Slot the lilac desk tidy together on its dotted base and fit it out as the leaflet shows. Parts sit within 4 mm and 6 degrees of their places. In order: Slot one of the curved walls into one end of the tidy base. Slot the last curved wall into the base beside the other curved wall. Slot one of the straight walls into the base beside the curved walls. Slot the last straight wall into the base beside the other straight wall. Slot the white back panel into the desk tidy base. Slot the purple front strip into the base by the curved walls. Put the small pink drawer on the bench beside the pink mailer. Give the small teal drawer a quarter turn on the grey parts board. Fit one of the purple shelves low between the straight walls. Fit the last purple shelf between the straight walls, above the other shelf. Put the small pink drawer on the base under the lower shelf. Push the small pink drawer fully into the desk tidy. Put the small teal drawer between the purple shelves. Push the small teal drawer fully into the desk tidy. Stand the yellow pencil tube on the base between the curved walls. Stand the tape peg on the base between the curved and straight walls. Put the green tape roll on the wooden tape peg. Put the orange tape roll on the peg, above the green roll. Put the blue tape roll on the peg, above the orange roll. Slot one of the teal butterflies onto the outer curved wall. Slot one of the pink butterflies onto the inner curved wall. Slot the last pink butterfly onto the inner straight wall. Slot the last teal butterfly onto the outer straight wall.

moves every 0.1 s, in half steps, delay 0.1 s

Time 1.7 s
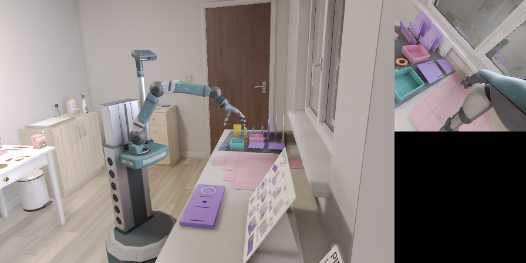C516 R551609672500600500600500494096t515488623i521606624m504606625e434549675

hold
R500496500
R500488500e500488500
R500476500e500474500
R498464499e500462500
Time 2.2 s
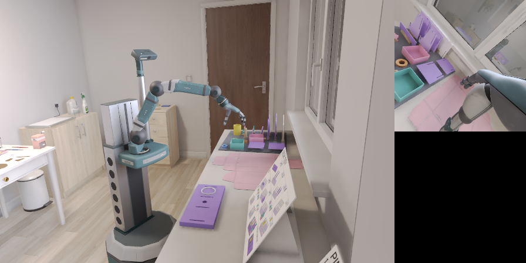C516 R551607672500600500600500494096t515488623i521606624m504606625e434548675

R498456499e500458500
R500446500e500458500
R500450500e500460500
R500458500e500460500
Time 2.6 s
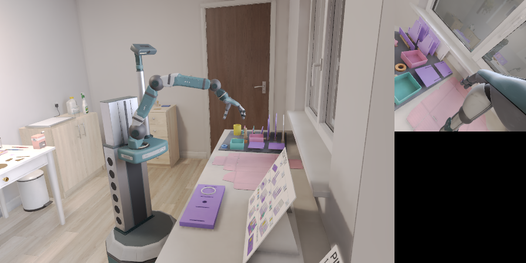C516 R551597672500600500600500494096t515488623i521606624m504606625e434539675

R500460500e500460500
R500462500e500460500
R500462500e500460500
R500460500e500460500
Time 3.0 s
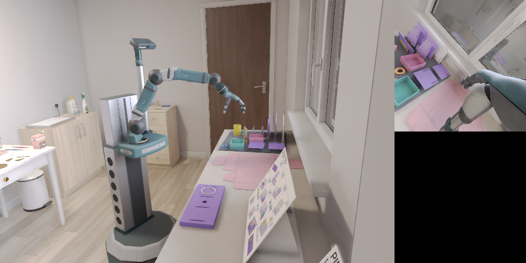C516 R551588672500600500600500494096t515488623i521606624m504606625e434530675

R500458500e500460500
R500460500e500460500
R500462500e500460500
R500462500e500460500
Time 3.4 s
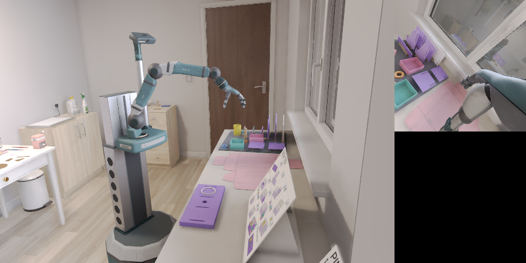C516 R551579673500600500600500494096t515488623i521606624m504606625e434521675

R498462499e500460500
R498460499e500460500
R501462498e500460500
R501468498e503460500
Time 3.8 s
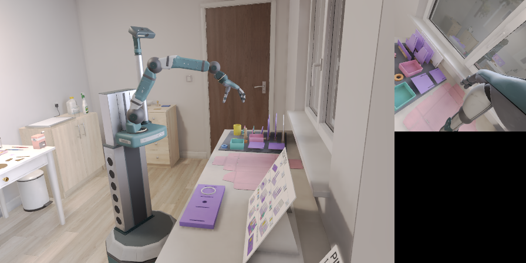C516 R551571672500600500600500494096t515488623i521606624m504606625e434512675

R500480500e500470500
hold
hold
hold
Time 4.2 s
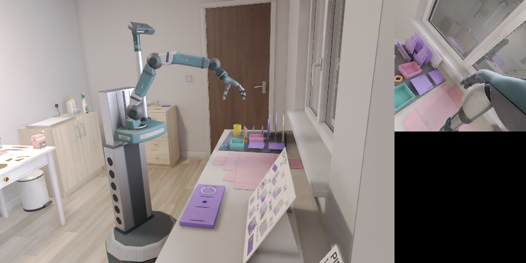C516 R551567672500600500600500494096t515488623i521606624m504606625e434506675

hold
R500500503t500501500i500499500m500499500
R506506516497492498500t500512501i500488501m500488500
R511514533492484494500t500512501i500486501
R517522549490478490500t500514500i500487500m500488500
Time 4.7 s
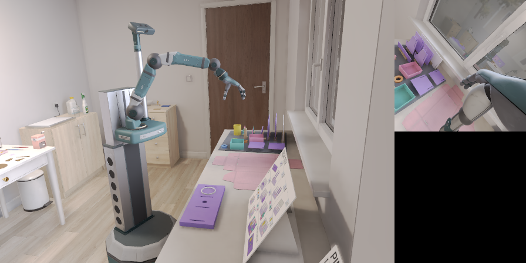C516 R552568674501600499600499497095t515492624i521601625m504603625e434507675

R522526559489474487500t500512500i500488500m500488500
R524528566488472486500t500513500i500488500m500488500
R523530568486472485500t500514500i500488500m500488500
R523530571486470485500t500512500i500488500m500488500
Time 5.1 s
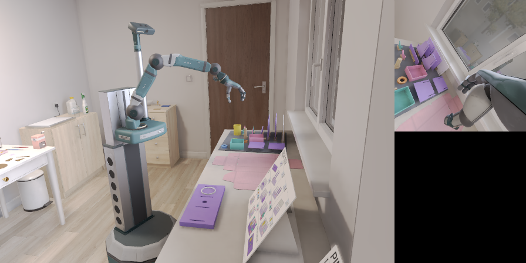C516 R557573685510599491598492516060t515509624i521583625m504586625e437508679

R523530571486472485500t500510500i500488500m500488500
R523532571486472485500t500509500i500488500m500488500
R523532571484472484500t500509500i500495500
R523532571486474482500t500503500i500496500m500494500
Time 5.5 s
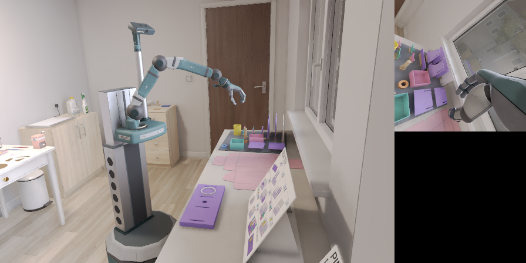C516 R563580700523596483591484538031t515523624i521568626m504570626e441511683

R524532573486474482500t500503500m500496500
R524532573486474482500i500497499m500499499
R526534575484474481500t501509498i500494498m500497499
R526534575485474480500t500502500i500498500m500499500
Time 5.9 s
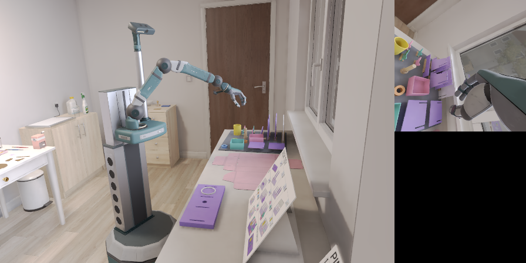C516 R569587715539590479579479558021t515528624i521563625m504564625e446515688

R526534575485476480500t500506498i500497499m500497499
R524536576485476480500t499498501i500503501m500501501
R524536576483476478500
R524536576485478477500t500497501
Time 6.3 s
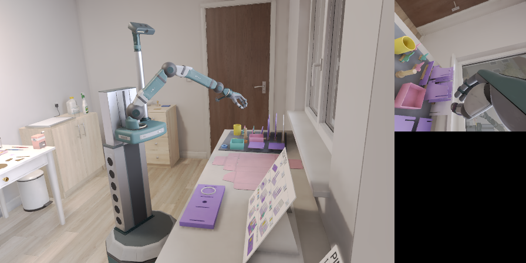C516 R576595731556580477563477574013t515533623i521560624m504562625e453522695

R526536577485478477500
R526538577485480477500i500501500
R526536575485480477500
R521530564487484481500
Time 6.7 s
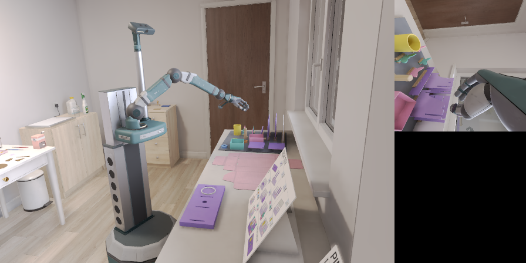C516 R582602747572566478546478586018t515530624i521563625m504564626e460533703

R514522546492488484500
R506512526497494490500
hold
hold
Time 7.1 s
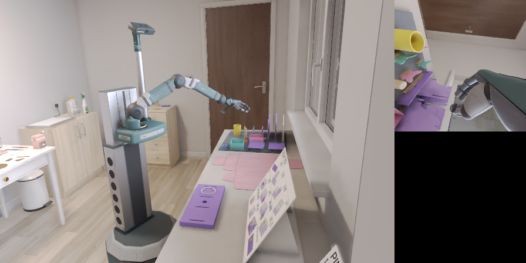C516 R586607758581556480536480591018t515530624i521564625m504564626e463541708

R500500500500500500500
hold
hold
R498498499 B500500496
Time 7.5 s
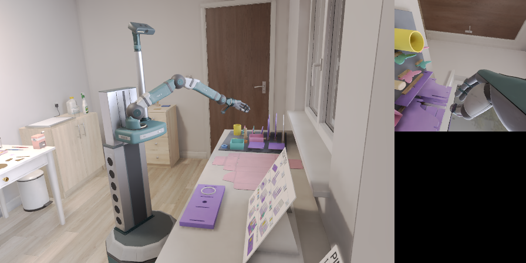C516 R587607758581556480536480591018t515530624i521564625m504564626e463542708

B500500489
B500500481
B500500473
R501500498 B500500466
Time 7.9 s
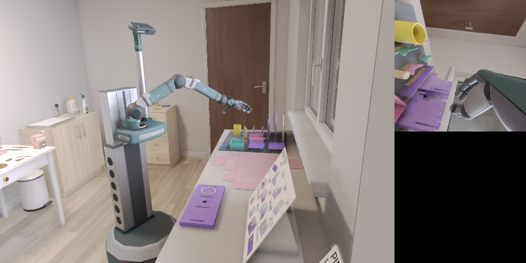C516 R589607750580556477540480590018t515530624i521564625m504564626e464541705

B500500459
R500500497 B500500453
B500500446
B500500441
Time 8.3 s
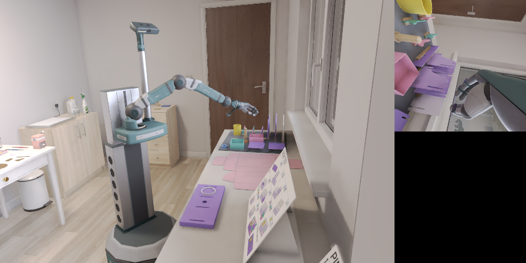C516 R596607722576556467551480583018t515530624i521564625m504564626e466541695

B500500435
R500500497 B500500430
B500500427
B500500424
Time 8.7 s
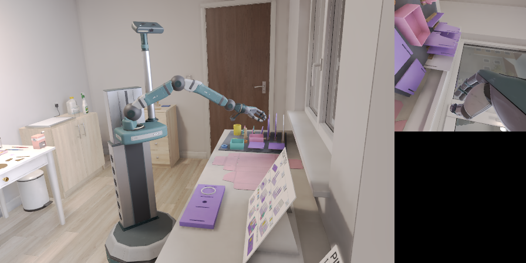C516 R599607677568556452567480571018t515530624i521564625m504564626e466541679

B500500422
R498498499500500500500 B500500420
B500500418
B500500417
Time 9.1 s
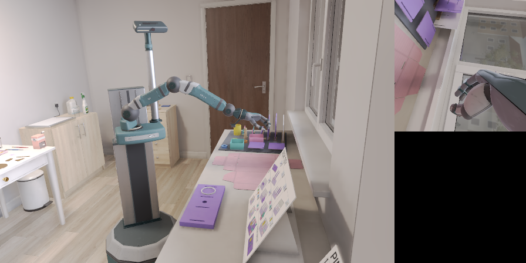C516 R590607626554556437583480553018t515530624i521564625m504564626e462541660

B500500418
B500500419
B500500420
B500500423
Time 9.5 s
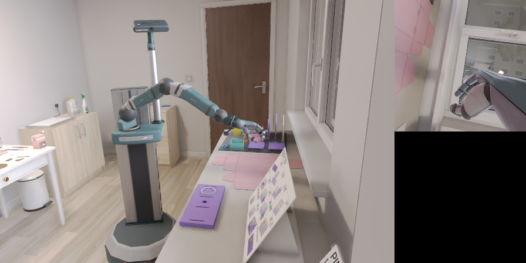C516 R568607576536556425593480531018t515530624i521564625m504564626e453541641

B500500426
R500500500 B500500430
B500500435
B500500439
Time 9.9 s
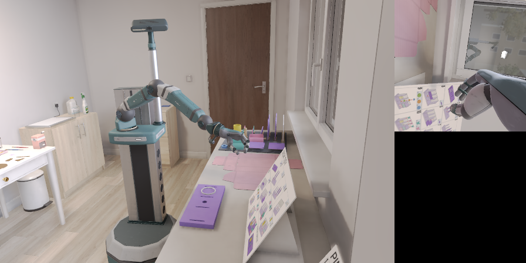C516 R540607538519556419598480509018t515530624i521564625m504564626e441541626

B500500446
B500500451
R502498501 B500500458
B500500465
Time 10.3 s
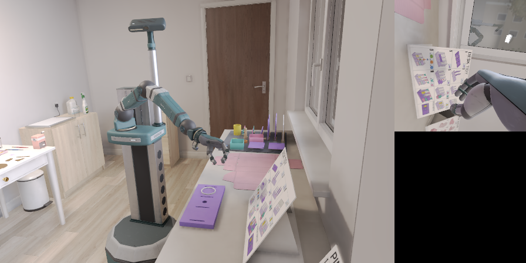C516 R516607517507556417598480495018t515530624i521564625m504564626e430541617

B500500473
R499500502 B500500480
R500500503 B500500488
R502500501 B500500495
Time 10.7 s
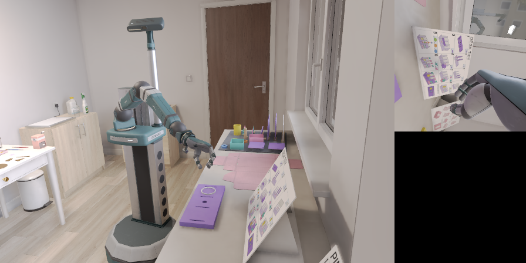C516 R500607505500556417597480486018t515530624i521564625m504564626e423541614

R502500501 B498500500
B494500501
B490500501
B485500501
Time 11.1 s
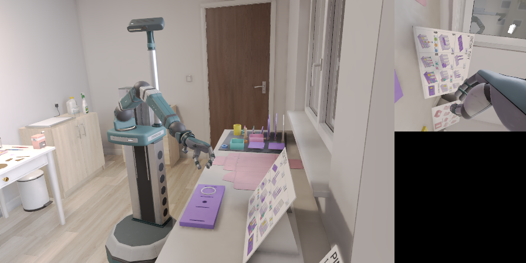C516 R501607507499556417597480486018t515530624i521564625m504564626e423541614

B481500502
B477500502
B473500503
B469500503
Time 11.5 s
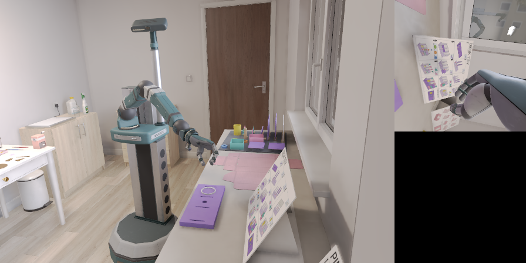C516 R505607515500556417597480486018t515530624i521564625m504564626e427541622

B465500503
B461500503
B457500504
B454500504
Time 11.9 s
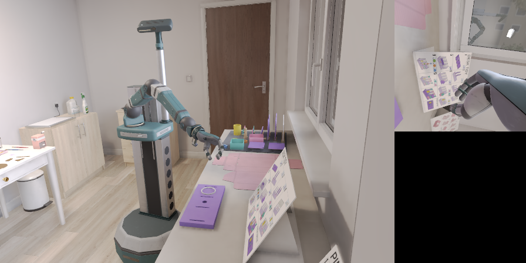C516 R513607531501556417597480487018t515530624i521564625m504564626e434541636

B451500504
B448500504
R500498500500500500500 B445500505
B442500505
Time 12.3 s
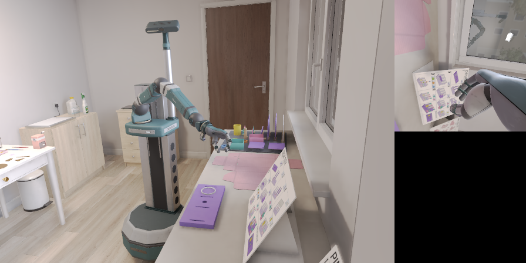C516 R524607553501556417597480488018t515530624i521564625m504564626e443541656

R499500502 B439499505
R499500502 B437499505
B434500504
B433500504
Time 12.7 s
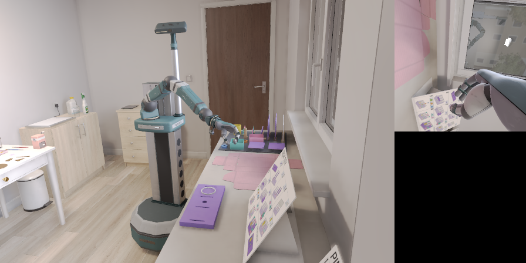C516 R538607580503556417597480490018t515530624i521564625m504564626e455541682

B431499506
B429499506
B428500504
B426500504
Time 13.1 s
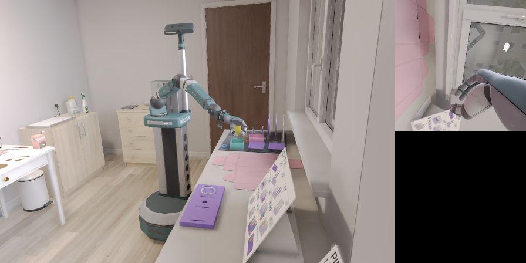C516 R552607611504556417598480492018t515530624i521564625m504564626e467541710

B426499506
B426499507
B425500505
B425500504
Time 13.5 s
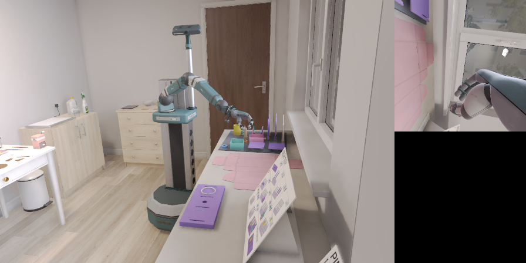C516 R567607644506556417598480493018t515530624i521564625m504564626e480541742

B426499506
B426499507
B426500505
B427500504
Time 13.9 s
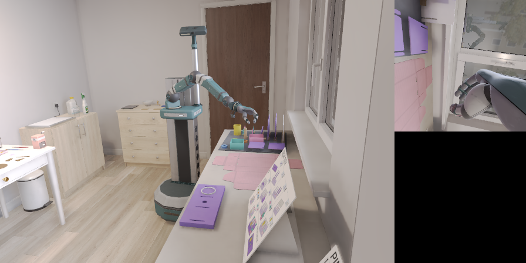C516 R580607677507556417598480495018t515530624i521564625m504564626e492541774

B429499506
B430499506
B431500504
B434500504
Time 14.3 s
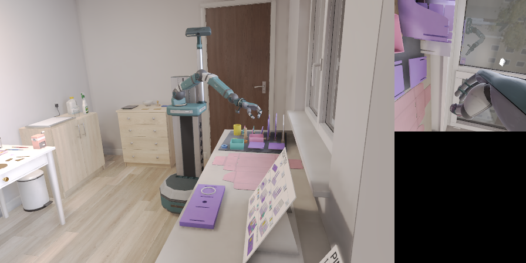C516 R593607709509556417598480497018t515530624i521564625m504564626e503541804

B436500506
B438499506
B440499505
B443500503
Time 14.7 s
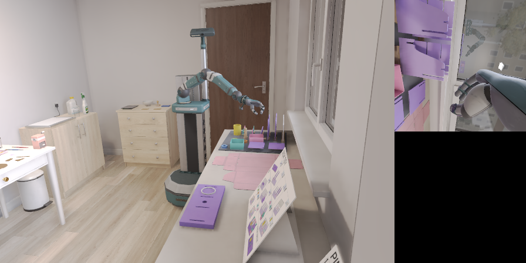C516 R605607739510556418598480499018t515530624i521564625m504564626e513541832

B445500502
B449500504
B452500505
B456500504
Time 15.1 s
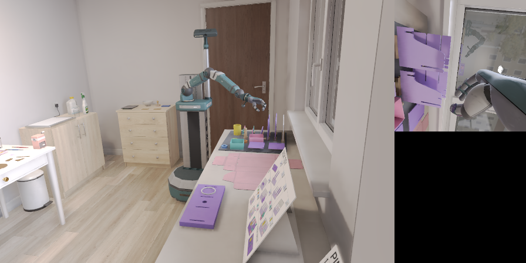C516 R613607762511556418598480499018t515530624i521564625m504564626e521541856

B459500504
B463500503
B467500503
B471500502
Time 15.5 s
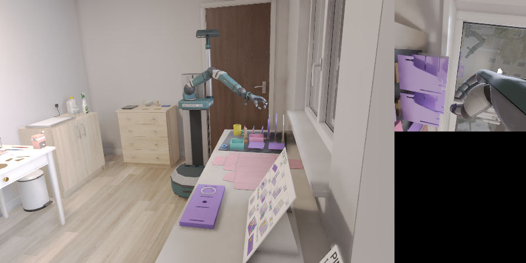C516 R619607780512556418598480500018t515530624i521564625m504564626e527541874

B475500502
B479500502
B483500502
B487500501
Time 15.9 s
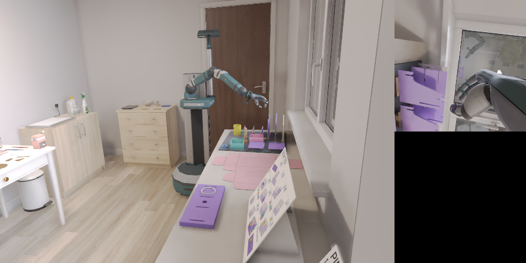C516 R623607791512556418598480501018t515530624i521564625m504564626e530541885

B491500501
B495500500
hold
hold
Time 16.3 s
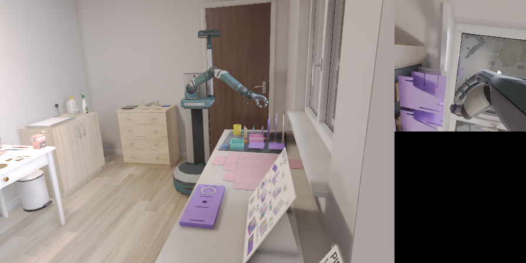C516 R624607795512556418598480501018t515530624i521564625m504564626e532541890

hold
hold
R509508484494498501500
R522518466486498502500
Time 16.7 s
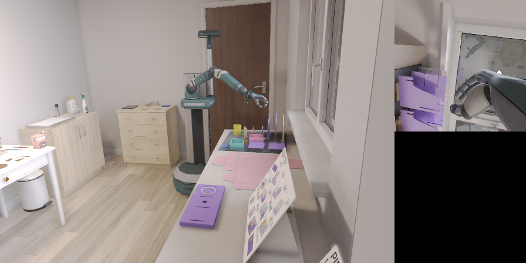C516 R625607794512555418598480501018t515530624i521564625m504564626e532541890

R533528450479496505500
R538532443477496505500
R533528450479496505500
R524520463485498504500
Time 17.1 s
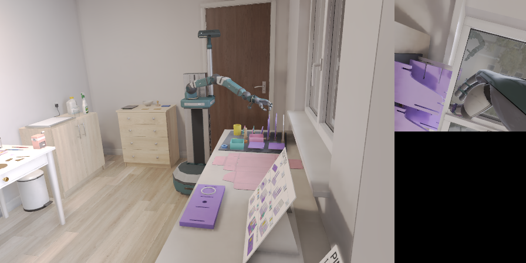C516 R631613783513544411599485506018t515530624i521564625m504564626e536558884

R513510482490498503500
R505502496
hold
R502498501498500499500
